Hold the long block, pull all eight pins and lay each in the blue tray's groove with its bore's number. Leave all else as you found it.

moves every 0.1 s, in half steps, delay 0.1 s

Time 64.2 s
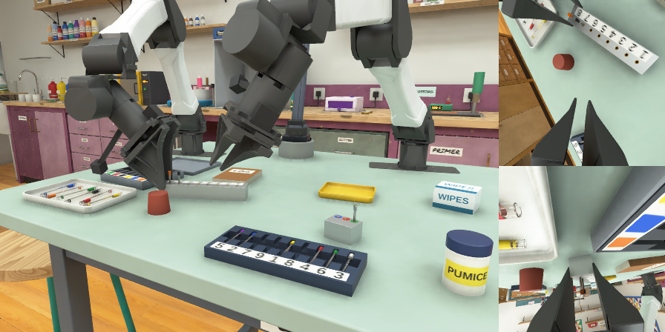C513 R461549412572568485526493596029 L486534388447585500584552516016

L464506559568468499500
L460510560569470497500
L456518563568470493500
L452526562565472489500
L454530555551478489500
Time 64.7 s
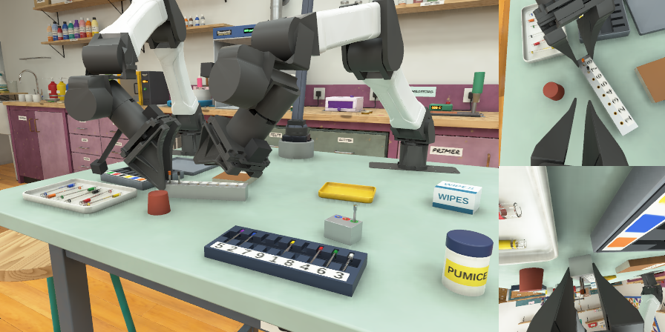C513 R461549412572568485526493596029 L478535400444578528575533557016

L456534544533486493500
L464534530515494496500
L472532520
L482528511
L487520505
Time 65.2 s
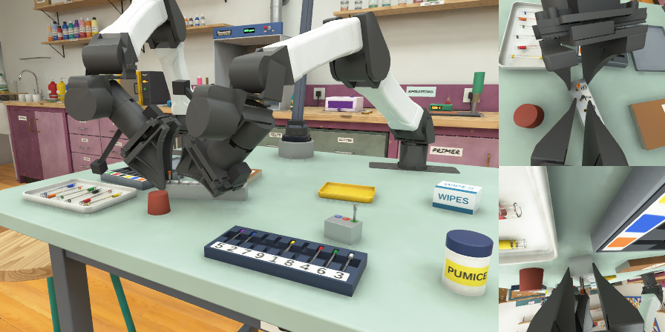C513 R461549412572568485526493596029 L468541410444571543568510573016

hold
hold
hold
L495496503
L495492505500500500484
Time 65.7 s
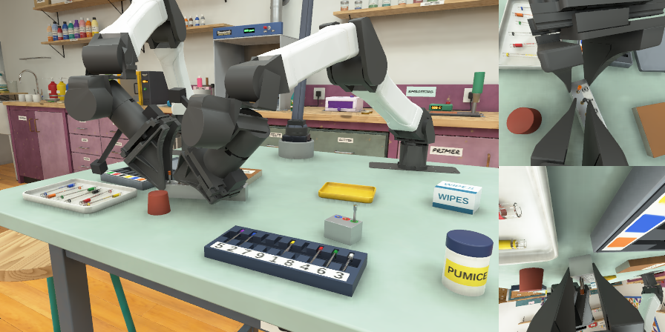C513 R461549412572568485526493596029 L467543411444570543568509573016

L495494505
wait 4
L488464503499502511500
L481438505498502517500
L479414507500504523500
L478392510501504527500
L478378512
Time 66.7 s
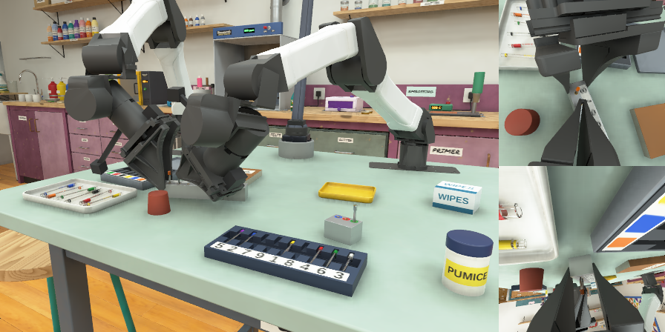C513 R461549412572568485527493596029 L467542412444570544568509573003

L480368511499506527500
L482364511498506525500
L486368508496506524500
L495384497485510522500
L511406487472514520500
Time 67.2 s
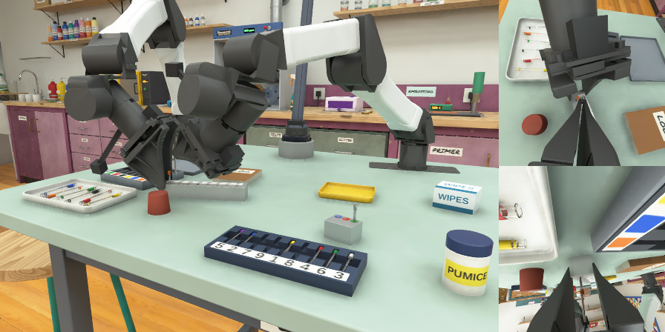C513 R461549412572568485527493596029 L466531410442569542568512573003

L529432470455520518500
L547468449443522511500
L558496436437526504500
L563510430434526499500
L563510432433528495500
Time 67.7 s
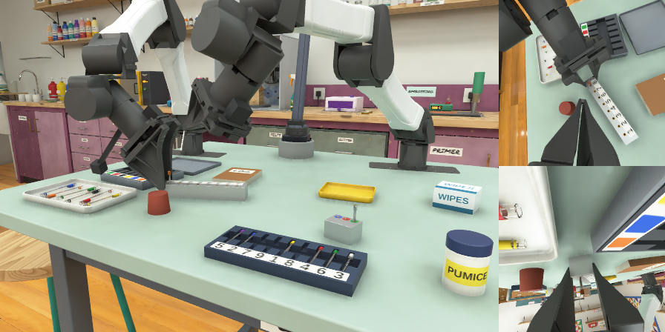C513 R461549412572568485527493596029 L474521401441577524576544547003

L562508435432530493500
L559508433433532488500
L561510431434532486500
L562514426435532482500
L562518428437532479500
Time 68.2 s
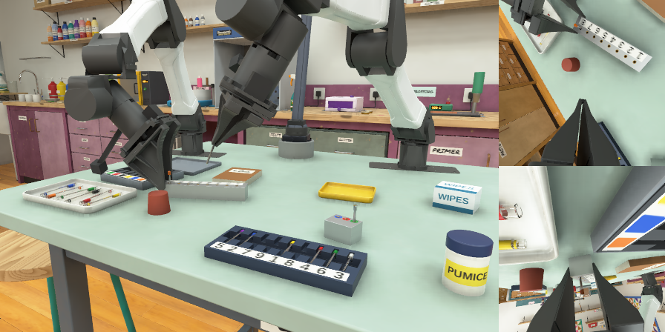C513 R461549412572568485527493596029 L488526385450586494587550501003

L562522426440532474500
L562526426441532470500
L561530422443532463500
L555536426446530460500
L540540438456528464500
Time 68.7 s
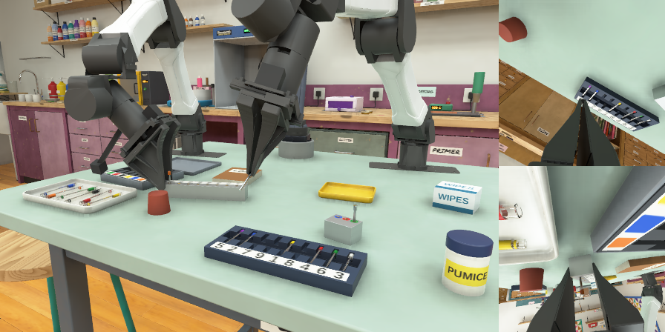C513 R461549412572568485527493596029 L502533369466587464590518459003

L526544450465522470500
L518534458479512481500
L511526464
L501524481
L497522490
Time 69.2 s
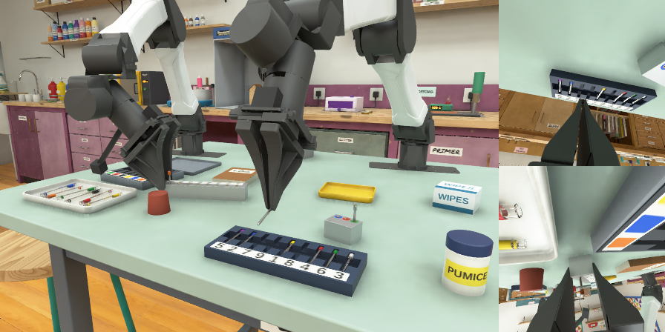C513 R461549412572568485527493596029 L507541358475583450585493448003

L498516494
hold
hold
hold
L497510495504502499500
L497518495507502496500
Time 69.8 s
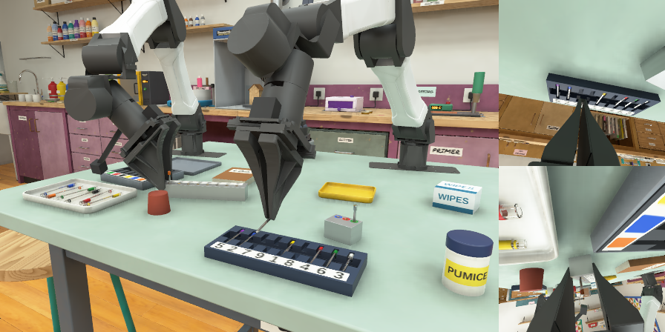C513 R461549412572568485527493596029 L507543358476583450585493448003

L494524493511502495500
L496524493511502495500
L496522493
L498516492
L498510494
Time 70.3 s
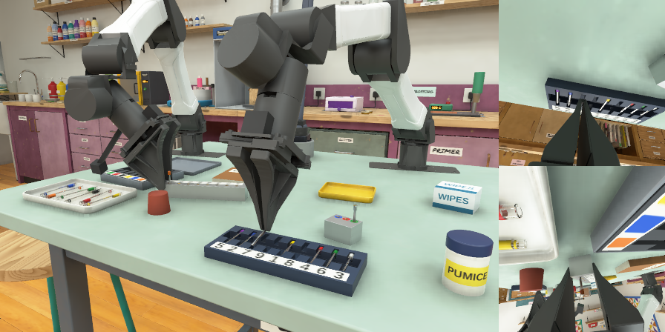C513 R461549412572568485527493596029 L505547356477587455584494446003

L498506492
hold
hold
hold
L499504496502500499510
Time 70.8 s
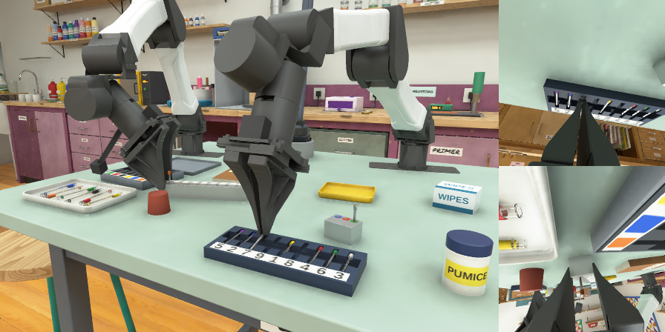C513 R461549412572568485527493596029 L505548356478587456584494446003

hold
L501504498500500500500
hold
L502496506
L494478518505498503500
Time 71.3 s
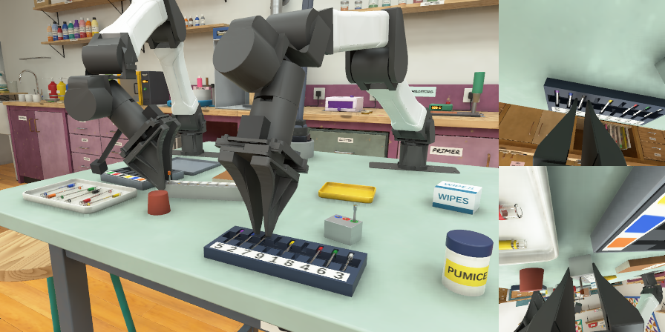C513 R461549412572568485527493596029 L504548355478587456584494446013

L493458529514488513500
L486442541526472530500
L475438554540460541500
L467442564546456544500
L462454570551454538500
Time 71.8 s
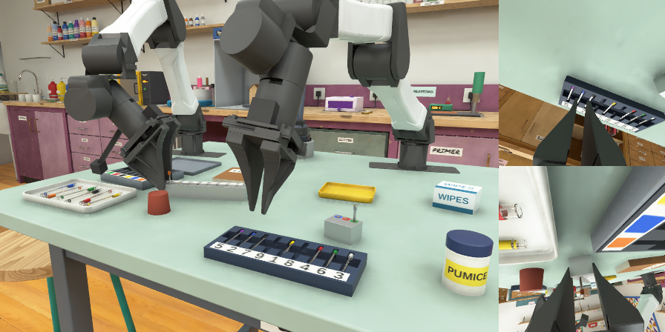C513 R461549412572568485527493596029 L502541363471590466590514460013

L459462575554454534500
L459472575557454529500
L459478573560454526500
L454484572561456521500
L449488573564456516500
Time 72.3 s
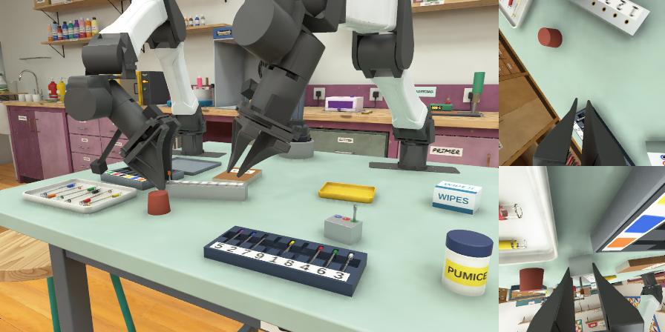C513 R461549412572568485527493596029 L493534380455589493589546508013

L445492574565458510500
L443490577566458508500
L439498576567458503500
L437516576569460497500
L437526570561466495500
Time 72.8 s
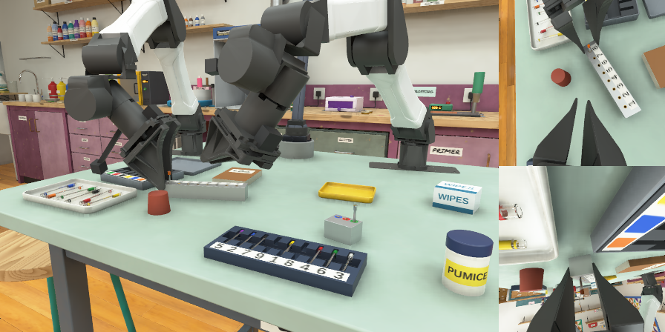C513 R461549412572568485527493596029 L480534397446581521573533560013

L441534559542478495500
L451540544522488496500
L464540528
L477534516503498497500
L486528510
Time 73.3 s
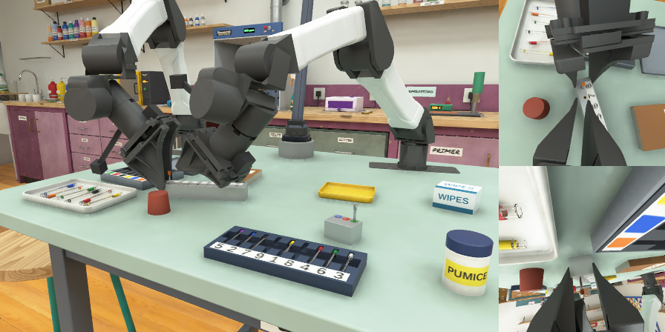C513 R461549412572568485527493596029 L468539408443574535561511578013

L493522506
hold
L498508501
hold
hold
L486506510
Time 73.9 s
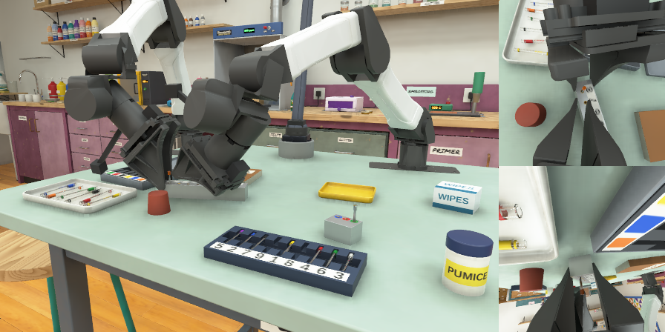C513 R461549412572568485527493596029 L466542409443575535561510578013

L475508517
L473506517
L480504511500500500487
hold
hold
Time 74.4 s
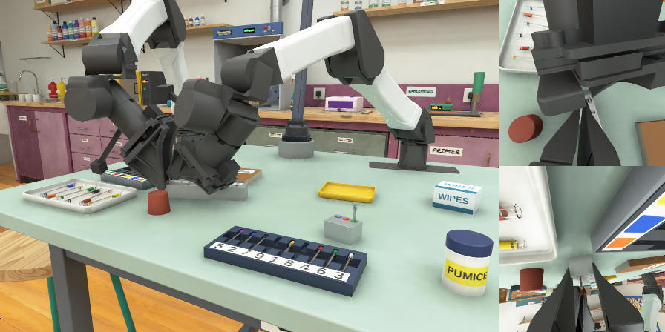C513 R461549413572568485527493596029 L462543412443575535561510578004

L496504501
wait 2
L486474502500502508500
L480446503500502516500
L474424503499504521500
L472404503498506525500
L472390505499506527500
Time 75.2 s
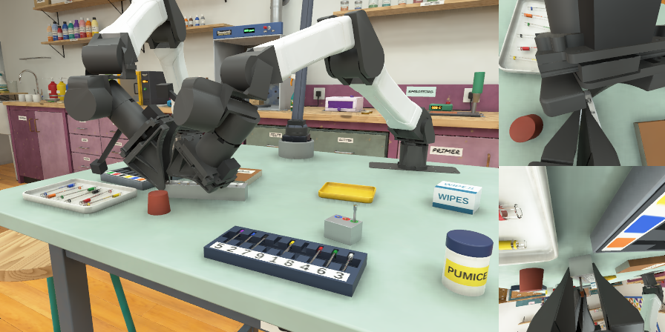C513 R461549413572568485527493596029 L462541412443574535561510579003

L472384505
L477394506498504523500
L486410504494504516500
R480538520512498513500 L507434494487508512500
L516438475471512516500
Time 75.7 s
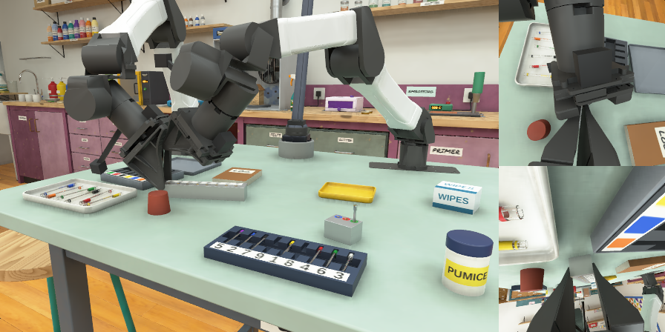C513 R461549413572568485527493596029 L461529412440572535561513578003

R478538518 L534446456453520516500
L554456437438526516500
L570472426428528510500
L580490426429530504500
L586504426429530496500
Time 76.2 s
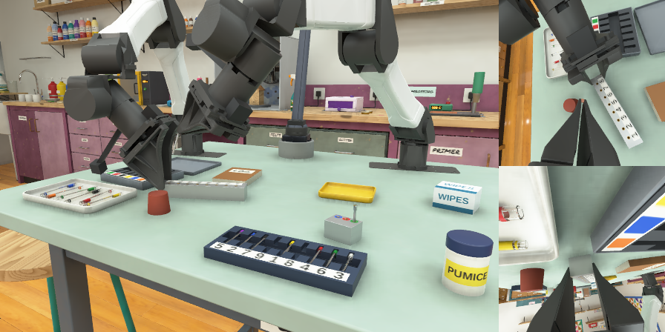C513 R461549413572568485527493596029 L472522400438578514571547552003

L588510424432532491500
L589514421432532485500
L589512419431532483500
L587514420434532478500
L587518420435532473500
